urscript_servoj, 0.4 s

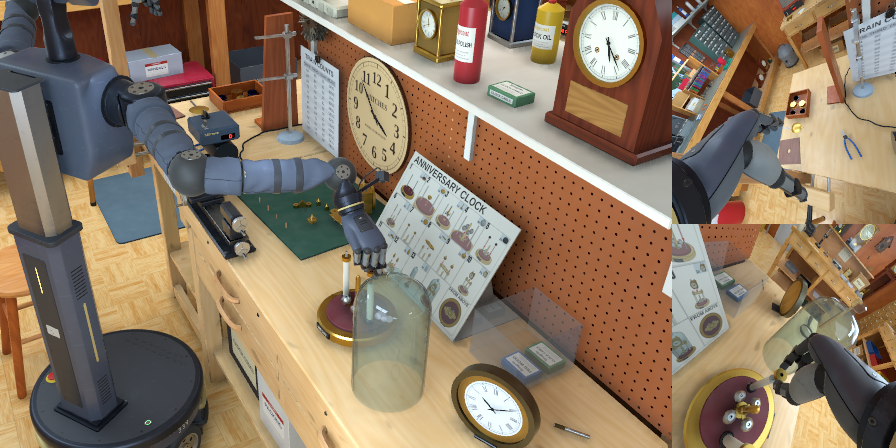R joints 95 127 -98 77 51 -74 77, 36 -851 180, -1 -2 -100, -49 -87 2, 7, tips 14 32 124, 15 64 125, 7 45 63, -10 42 56, -22 42 51. L joints 109 43 -71 102 78 -98 56, 540 175 456, 0 0 -100, -100 0 0, 96, tips 15 12 123, 21 -106 124, 4 -106 125, -13 -107 122, -28 -104 102. Torso joints 718. Base. Camera -1114 -1381 1111, 74 40 -54, 48 -88 0
servoj([1.6617, 2.2102, -1.7147, 1.3452, 0.8856, -1.2952, 1.3495]) # right
rq_move(236) # right
set_thumb([0.014, 0.032, 0.124]) # right
set_index([0.015, 0.064, 0.125]) # right
set_middle([0.007, 0.045, 0.063]) # right
set_ring([-0.010, 0.042, 0.056]) # right
set_little([-0.022, 0.042, 0.051]) # right
servoj([1.8958, 0.7441, -1.2470, 1.7753, 1.3604, -1.7156, 0.9779]) # left
rq_move(0) # left
set_thumb([0.015, 0.012, 0.123]) # left
set_index([0.021, -0.106, 0.124]) # left
set_middle([0.004, -0.106, 0.125]) # left
set_ring([-0.013, -0.107, 0.122]) # left
set_little([-0.028, -0.104, 0.102]) # left
set_torso([0.718])
set_base([0.000, 0.000, 0.0000])

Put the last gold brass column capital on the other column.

servoj([1.6682, 2.2114, -1.7343, 1.3454, 0.8824, -1.2829, 1.3590]) # right
rq_move(255) # right
set_thumb([0.015, 0.044, 0.121]) # right
set_index([0.017, 0.052, 0.121]) # right
set_ring([-0.011, 0.042, 0.056]) # right
set_little([-0.021, 0.042, 0.050]) # right
set_base([0.000, 0.000, -0.0004])
